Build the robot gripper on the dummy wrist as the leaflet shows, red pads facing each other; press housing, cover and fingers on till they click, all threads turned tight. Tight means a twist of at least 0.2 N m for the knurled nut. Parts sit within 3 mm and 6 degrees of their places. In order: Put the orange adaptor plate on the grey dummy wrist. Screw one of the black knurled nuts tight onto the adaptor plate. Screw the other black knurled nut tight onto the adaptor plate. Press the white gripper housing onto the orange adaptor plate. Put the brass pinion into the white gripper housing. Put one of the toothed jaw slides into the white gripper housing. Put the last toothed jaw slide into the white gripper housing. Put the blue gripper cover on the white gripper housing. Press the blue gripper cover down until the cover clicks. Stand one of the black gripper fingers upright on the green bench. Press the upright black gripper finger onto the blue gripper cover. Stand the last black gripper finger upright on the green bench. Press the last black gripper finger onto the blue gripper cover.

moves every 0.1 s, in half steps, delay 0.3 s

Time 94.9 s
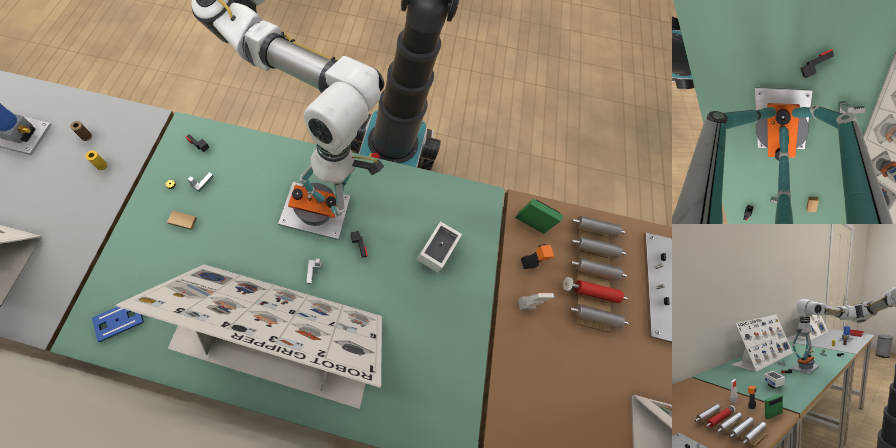C567 R501699346499600500449499414029t500479699i518511699m482511699e448636421

R503498501500350500500e485464496
R501496502500350500500
R503496501500350500500
R503498501500350500500
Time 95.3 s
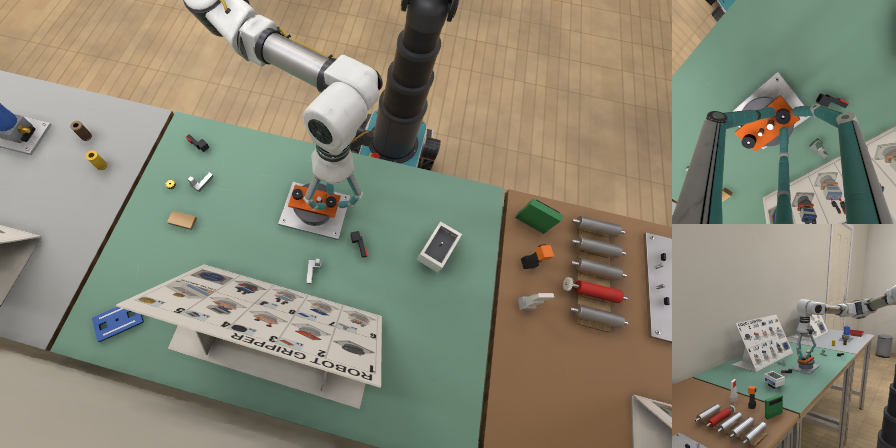C567 R501699346500600500531500405031t500479699i519511700m481511700e446631420

R503498501500350500500
R503498501500350500500
R503498501501350502500
R501498502501356502500e491470495
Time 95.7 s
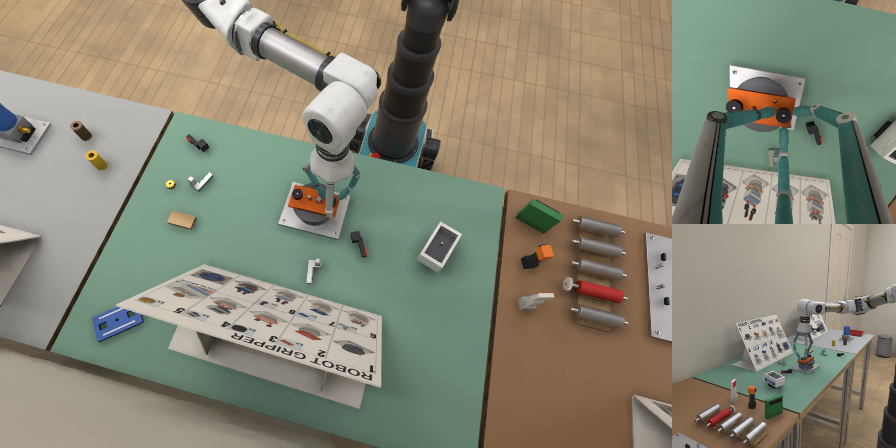C567 R501699346500600500592500461031t500479699i519511700m481511700e444626419

R501498502500370500500
R503500501500374500500
R503504501500370500500
R503506501500370500500
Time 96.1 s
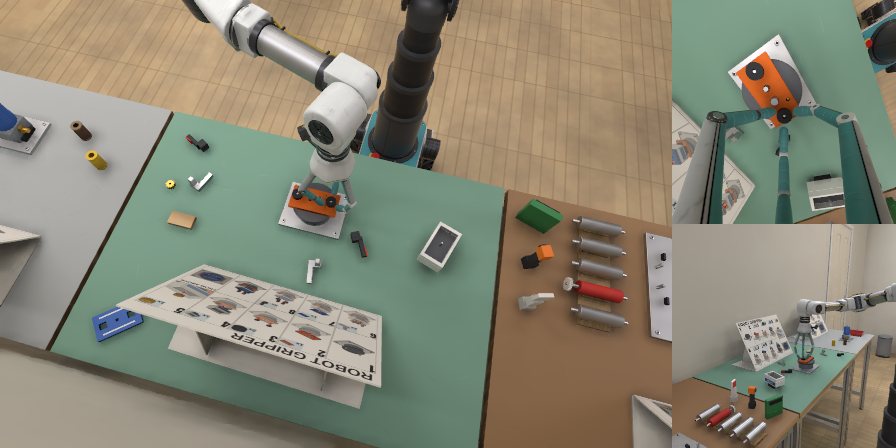C567 R501699346500600500591500541031t500479699i519511700m481511700e443622418

R504508503500380500500
R502504504500410500500
R503502501500446500500
hold
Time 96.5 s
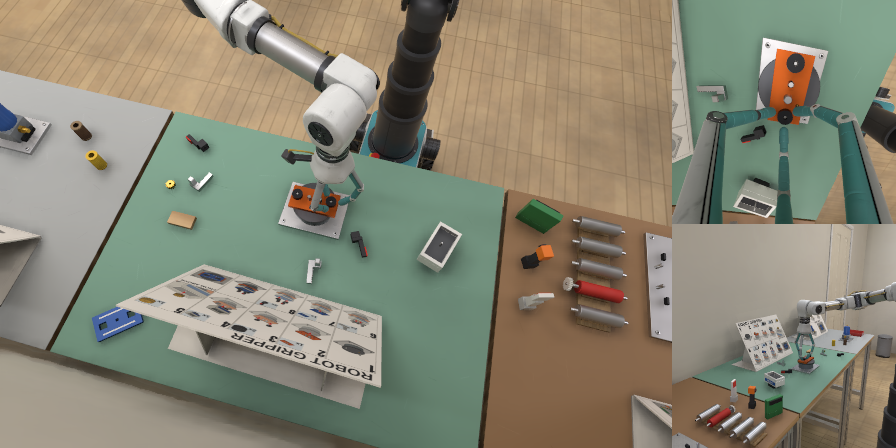C567 R501700346500600500542500591031t500479699i519511700m481511700e443619417

R503498501
hold
hold
R501498502498504501500t500502501i497498500m503498500
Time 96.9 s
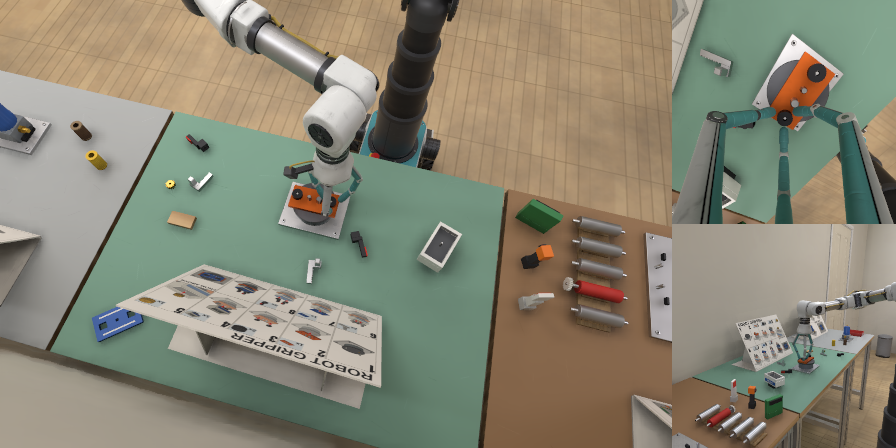C567 R501701346500600500520500598031t500479699i519511700m481511700e443619417

R501498502498506501500t500504501i495497500m505497500
R501498502500510500500i495497500m505497500
R504498503500512500500t500506500i495497500m505497500
R503498501500518500500t500506499i499500499m501500499
R503498501500532500500t500502499i498499499m503499499e500500500
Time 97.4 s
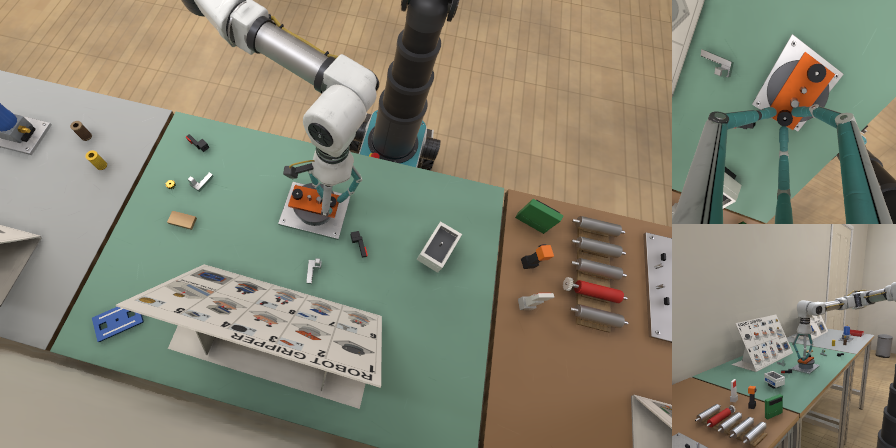C567 R501701346500600500521500598024t500482700i516509700m484509700e443619417

R503498501500568500500t500505498i491495497m508495497
R504498503500606500500t500509497i484492495m514491495
R504498503500634500500t500513496i480491493m517488493
R503496501500646500500i481493493
